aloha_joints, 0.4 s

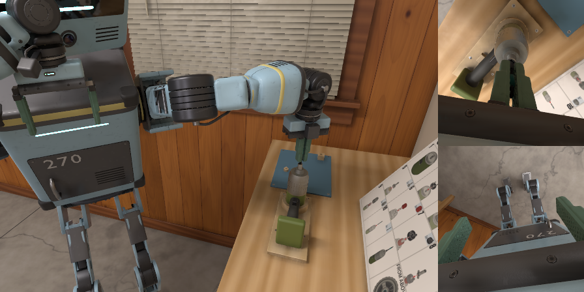R joints 136 6 -59 102 -59 115 -71, 299 2 370, 0 0 -100, 0 -100 0, 110. L joints 134 -5 92 101 71 86 -107, 374 562 190, 0 0 -100, 21 98 0, 5. Torso joints 424. Base. Camera 930 72 615, -80 35 -48, 40 92 -1
[2.345, -0.083, 1.602, 1.763, 1.238, 1.507, -1.873, 0.05, 2.379, 0.108, -1.028, 1.785, -1.032, 2.012, -1.238, 1.00, 0.424, 0.000, 0.000, 0.000]

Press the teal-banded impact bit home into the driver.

[2.330, -0.081, 1.618, 1.773, 1.256, 1.492, -1.880, 0.00, 2.380, 0.107, -1.028, 1.783, -1.033, 2.013, -1.239, 1.00, 0.424, 0.000, 0.000, 0.000]
